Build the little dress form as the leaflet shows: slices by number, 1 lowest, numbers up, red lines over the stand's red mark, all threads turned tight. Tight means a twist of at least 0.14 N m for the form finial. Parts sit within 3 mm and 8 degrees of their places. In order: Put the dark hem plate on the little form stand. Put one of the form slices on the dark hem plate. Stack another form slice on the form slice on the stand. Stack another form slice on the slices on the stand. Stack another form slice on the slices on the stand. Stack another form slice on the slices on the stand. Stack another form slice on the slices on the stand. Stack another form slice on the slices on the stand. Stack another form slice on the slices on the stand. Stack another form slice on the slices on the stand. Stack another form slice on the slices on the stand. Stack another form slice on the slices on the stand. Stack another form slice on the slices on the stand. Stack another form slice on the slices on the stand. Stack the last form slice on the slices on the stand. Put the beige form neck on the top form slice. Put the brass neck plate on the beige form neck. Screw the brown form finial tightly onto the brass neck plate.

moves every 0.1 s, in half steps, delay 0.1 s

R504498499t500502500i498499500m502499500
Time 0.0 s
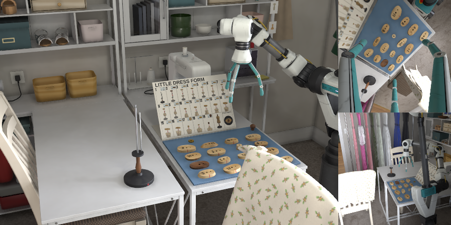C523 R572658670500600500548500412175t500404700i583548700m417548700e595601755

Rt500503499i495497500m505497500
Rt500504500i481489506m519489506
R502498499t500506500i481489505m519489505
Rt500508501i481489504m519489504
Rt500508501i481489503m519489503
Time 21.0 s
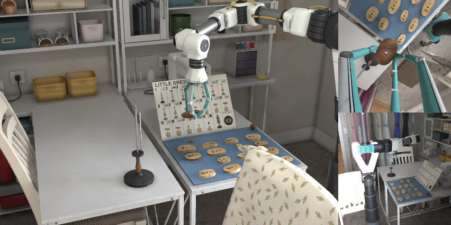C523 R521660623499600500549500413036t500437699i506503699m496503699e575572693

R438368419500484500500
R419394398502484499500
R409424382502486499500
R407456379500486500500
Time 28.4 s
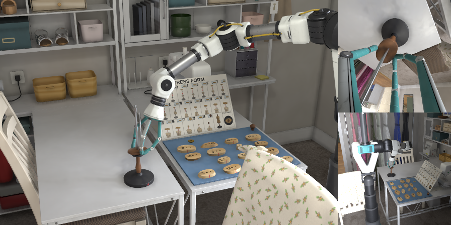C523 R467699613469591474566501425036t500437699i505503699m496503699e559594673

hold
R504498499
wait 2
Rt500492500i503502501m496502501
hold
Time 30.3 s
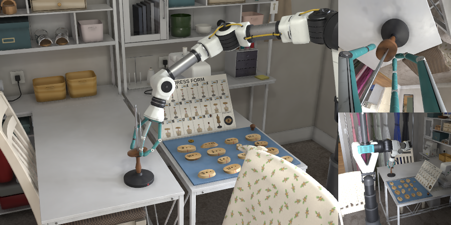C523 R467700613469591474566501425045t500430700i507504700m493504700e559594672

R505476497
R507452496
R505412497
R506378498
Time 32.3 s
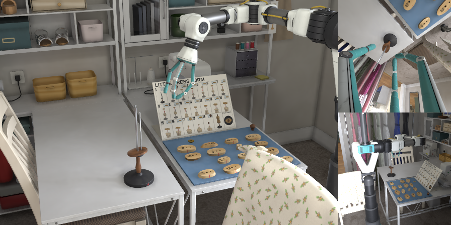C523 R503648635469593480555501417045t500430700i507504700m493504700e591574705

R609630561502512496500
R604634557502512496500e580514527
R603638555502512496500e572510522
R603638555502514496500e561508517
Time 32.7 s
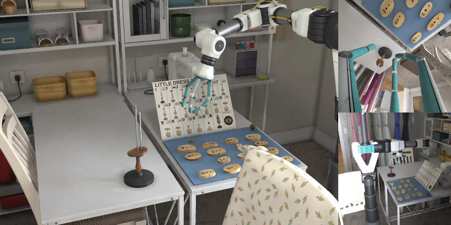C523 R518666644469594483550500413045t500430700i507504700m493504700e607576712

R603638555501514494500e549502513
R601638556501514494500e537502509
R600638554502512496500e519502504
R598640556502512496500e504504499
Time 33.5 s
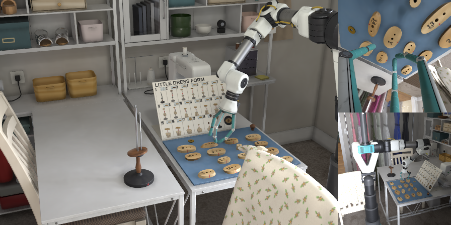C523 R549714663472595489536500407045t500430700i507504700m493504700e613578714

R516546502
hold
hold
R503500498
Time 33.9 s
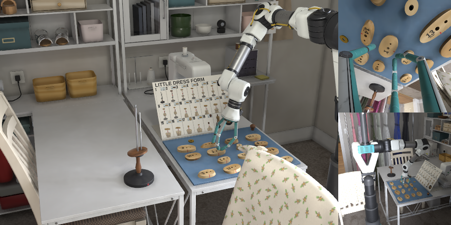C523 R552722664472596490534500406045t500430700i507504700m493504700e606580711

hold
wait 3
R502500496
hold
hold
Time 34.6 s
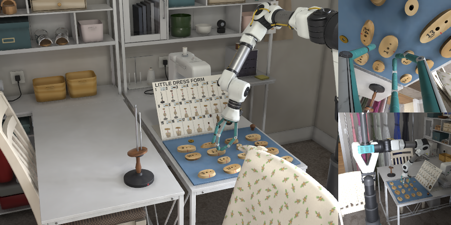C523 R552722664472596490534500406045t500430700i507504700m493504700e605580711

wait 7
R503508498
R503520498500502500500
R503532498
R503536498
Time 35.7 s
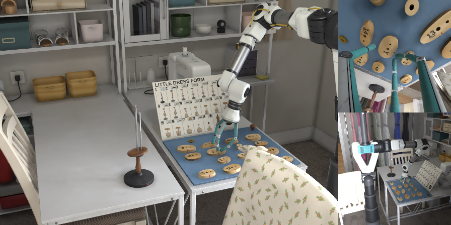C523 R552724664472596490534500406045t500430700i507504700m493504700e604580711

R503532498
R505524497
hold
R503506498
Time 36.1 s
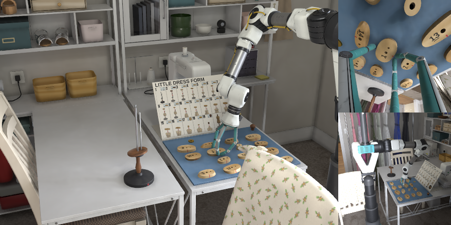C523 R552729664472596490533500406045t500430700i507504700m493504700e599582708

hold
hold
Rt500502500i498498500m503498500
Rt500505500i496497500m504497500
Rm505497500
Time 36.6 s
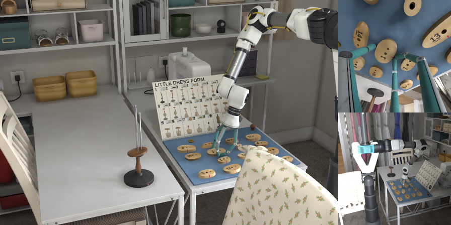C523 R552730664472596490533500406044t500431700i507504699m493504700e598583708

Rt500505500i497498500
R503498498t500501500i498499500m503499499
Rt500505500i493496497m508496496
Rt500507500i490495495m511494495
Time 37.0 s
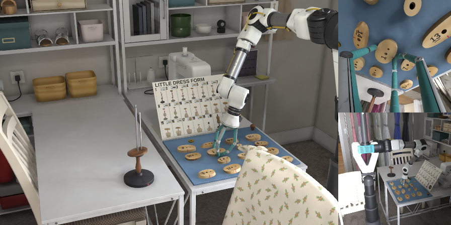C523 R552730664472596490533500406038t500435700i505503700m495502701e598583708

hold
Rt500508500i490495496m511494496
hold
R503488498
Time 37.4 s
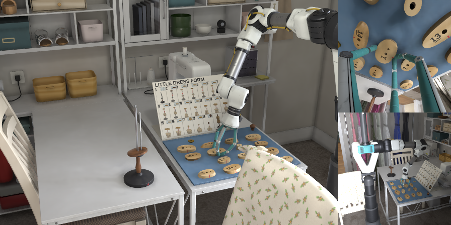C523 R552730664472596490533500406036t500436699i505502699m496502700e598583708

R503474498
R499448496500498500500
R492422488500496500500
R473398477498492501500
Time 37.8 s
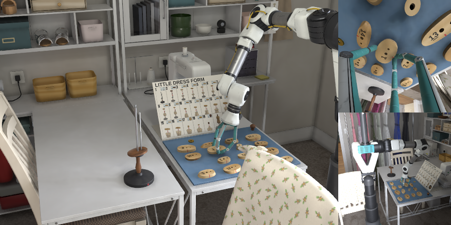C523 R551725664473596491534500406036t500436699i505502700m496502700e601582709

R446382461498490501500
R424374449500488500500
R410372439500486500500
R406372437500486500500
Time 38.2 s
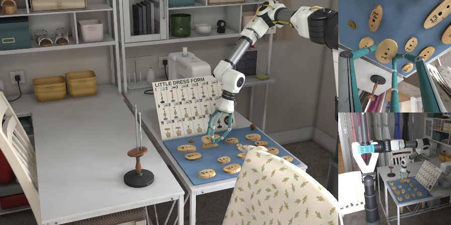C523 R544710659473596489538500407036t500436699i505502700m496502700e609578712

R405372435500486500500
R405372435500486500500
R404372433500486500500
R405372435500488500500
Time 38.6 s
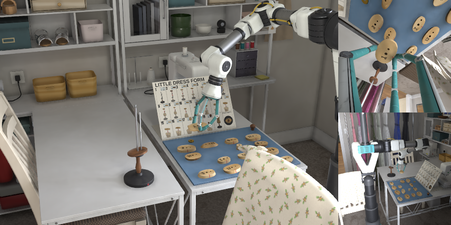C523 R527687648474596487546500411036t500436699i505502700m496502700e606577711

R405370435500488500500
R405372435500488500500
R404372436498486501500
R400376434498486501500
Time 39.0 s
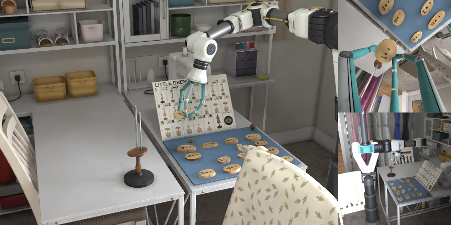C523 R511667638475596485552500414036t500436699i505502700m496502700e596577707

R395384430500486500500
R389396424501486502500e398484431
R380412418501486502500e392484415
R373430415501488502500e391482399
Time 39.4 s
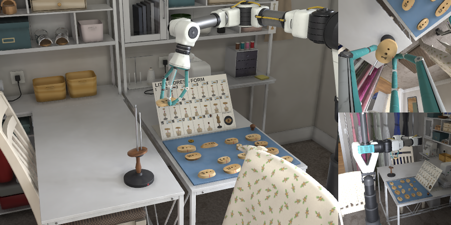C523 R496651629477596483558499418036t500436699i505502700m496502700e581576698

R368448411501488502500e392484389
R370466413501488502500
R376480416499488503500
R395490430499490503500
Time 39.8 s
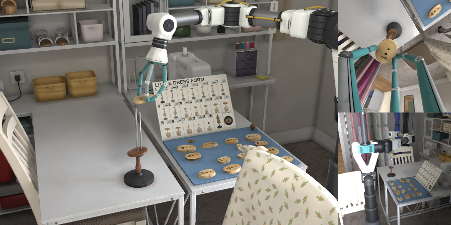C523 R472642613479596481564499423036t500436699i505502700m496502700e563573681

R420496447
R452498467499496503500
R476498482
hold
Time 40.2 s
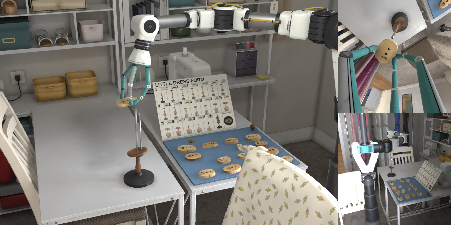C523 R459642605479596480567499426036t500436699i505502700m496502700e553573665

hold
hold
R504498499501500502500
hold
hold
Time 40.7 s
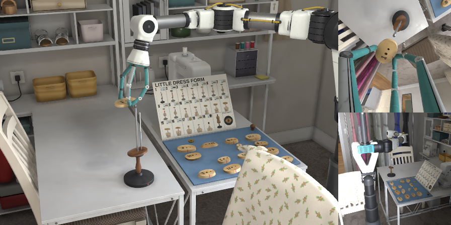C523 R458642604479596480567500426036t500436699i505502700m496502700e552573664

hold
R503496498
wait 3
R517498511
R528500525498502501500t500509500i488494495m513493494
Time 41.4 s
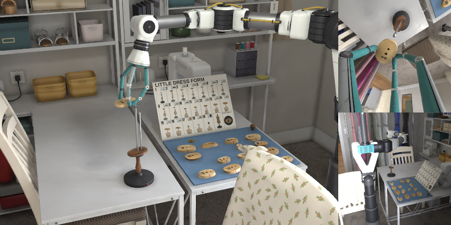C523 R458642604478596480567500426036t500436699i505502700m496502700e552573664

R543502541i487493495
R550506548497502502500
R541512538
R527520523
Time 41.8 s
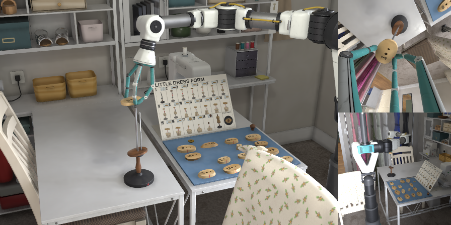C523 R464643611477595479567500425036t500437699i505502700m496502700e556574672

R513520508
R507520503
R504516499
R504516499
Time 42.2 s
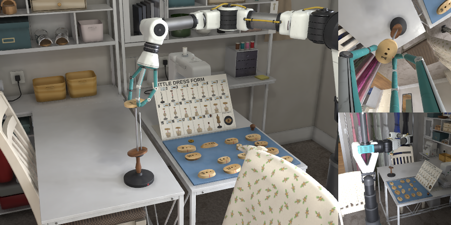C523 R466646613477595479567500425036t500437699i505502700m496502700e559575676

R503516498
R503516498
hold
hold
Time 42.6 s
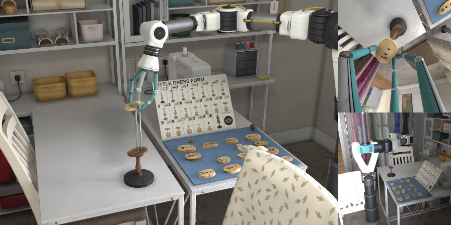C523 R466649613477595479567499425036t500437699i505502700m496502700e559576676

hold
R503498498
hold
hold
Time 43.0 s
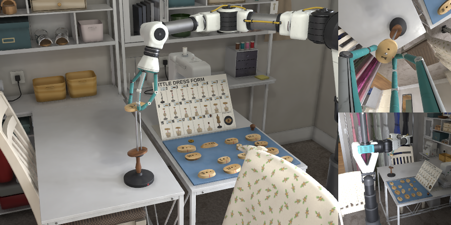C523 R466650613477595479567499425036t500437699i505502700m496502700e559577676

R503514498
R503530498
R503540498
R503542498
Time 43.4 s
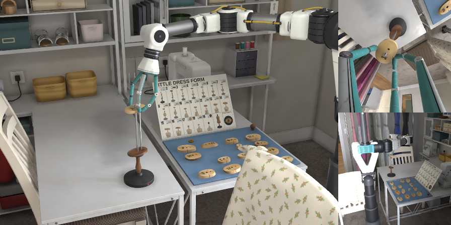C523 R466653613477595479567499425036t500437699i505502700m496502700e559577675

R504548499499500503500
R504556499
R504562499496500505500
R504566499494500506500
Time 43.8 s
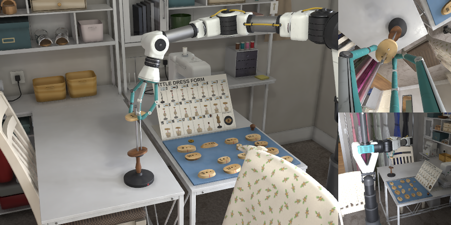C523 R466661613476595479567500425036t500437699i505502700m496502700e559581675

R506568501491500508500
R506570501492500510500
R506570501492500510500
R506570501494500509500
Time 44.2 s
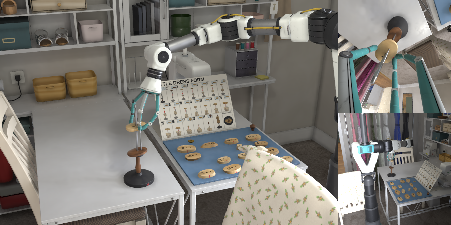C523 R466673613473593475567499426035t500437699i505502700m496502700e561586677

R504576499e505532497
R504584499e495536484
R503588498
R503588498
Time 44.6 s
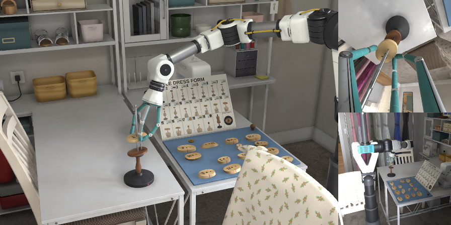C523 R466685613470591473567500426035t500437699i504502700m496502700e562590677

R503570498
R504548499
R503524498
R503508498
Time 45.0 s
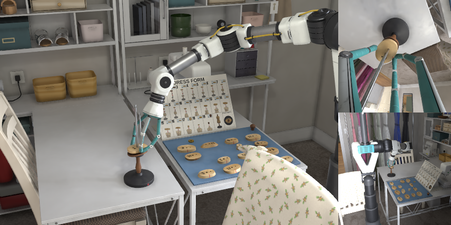C523 R466697613470591473567500426035t500437699i504502700m496502700e561596674

hold
hold
Rt500492499i502502499m498502499
hold
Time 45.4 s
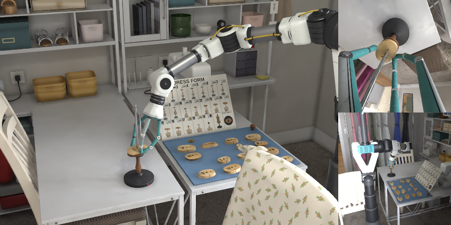C523 R466698613470591473567500425036t500436699i504502700m496502700e561597674

Rt500492499i503502500m498502499
Rt500497500m498501500
Rt500500501
hold
Rt500500501
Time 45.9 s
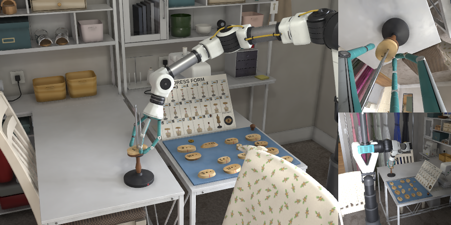C523 R466698613470591473567500426046t500428698i507504699m493504699e561597674

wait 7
R504496499
hold
hold
R505478497
R505454497
R505416497
R505382497
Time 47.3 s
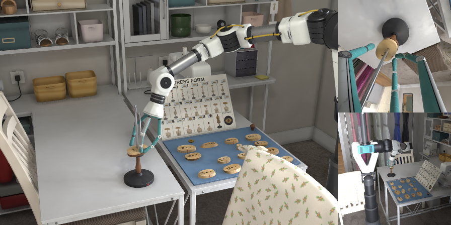C523 R467696613470591473567500425046t500428699i507504699m493504699e561596675

R503352498
R503334498
R503328498
R505330497
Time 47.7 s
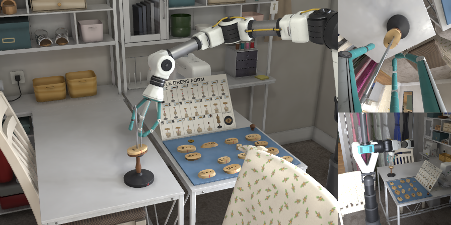C523 R467679613469591473567500425046t500428699i507504699m493504699e563587679

R504346499502500499500e500446507
R509366499
R525390503504502495500
R552412507506504494500
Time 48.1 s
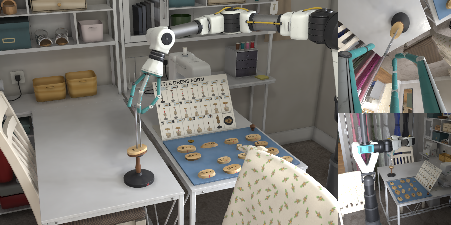C523 R467650613469591473567500425046t500428699i507504699m493504699e564578682

R592440514506504491500
R630464520506504491500
R655490526508504490500
R666510528508504490500
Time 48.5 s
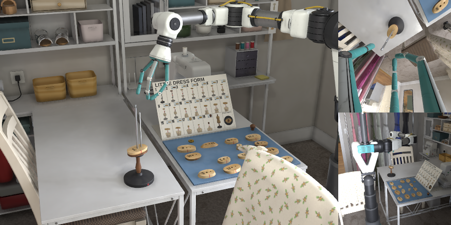C523 R478639615472593476565500424046t500428699i507504699m493504699e569574688

R666534528510504489500
R662554526508504487500
R657574525508506487500
R651586523508506487500
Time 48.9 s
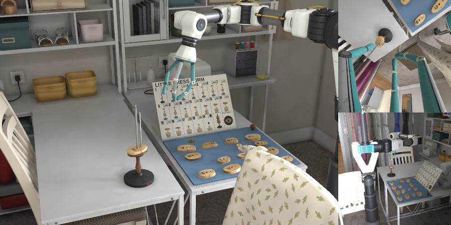C523 R501642619475595481563501422046t500428699i507504699m493504699e582574699

R644598523508506487500
R638602522507504488500
R636606522507504488500
R636608522507504488500
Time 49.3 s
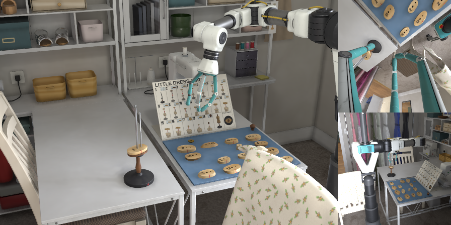C523 R528658624481597487560501420046t500428699i507504699m493504699e593576706

R635608520507504488500
R635608520507504488500
R635608520507506488500
R636608522508506490500
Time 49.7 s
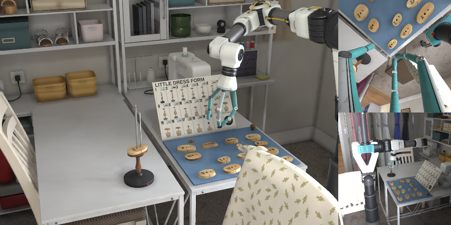C523 R547674628486598490559500419046t500428699i507504699m493504699e599577709

R636608522508506490500
R636608522508504490500
R635608520507504488500
R630610520505504490500
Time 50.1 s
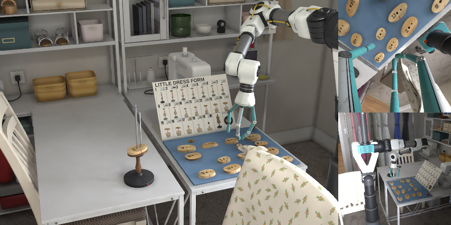C523 R568692632491599495556500417046t500428699i507504699m493504699e601579709

R617610519505504490500
R599606517505504490500e454542473
R569590510505504492500
R538568504504502495500
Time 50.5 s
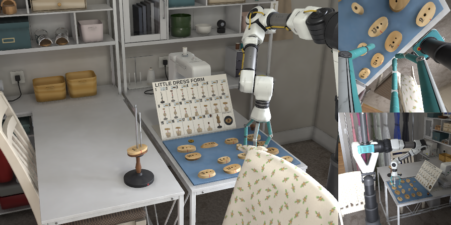C523 R590713636497600498554500416046t500428699i507504699m493504699e596584707

R518542502
hold
hold
hold
